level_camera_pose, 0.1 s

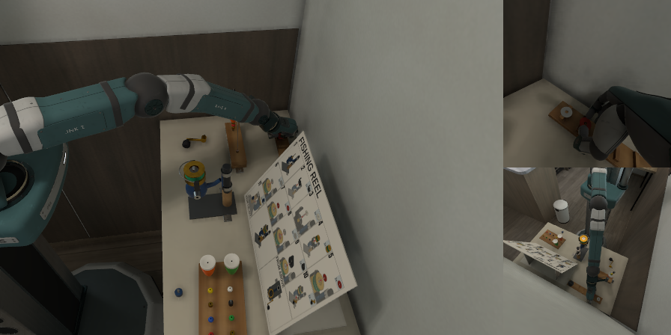R 134 950 919, -7 96 27, 98 1 21, 8, tips 18 30 107, 18 63 108, 6 43 69. Base. Camera 973, 3 77 63, 100 -4 0
R533738480493596527598501521008t500500500i500500500m500500500 B500500500

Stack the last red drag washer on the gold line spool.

R531733476493596526598502522000t499502498i500495497m500500497
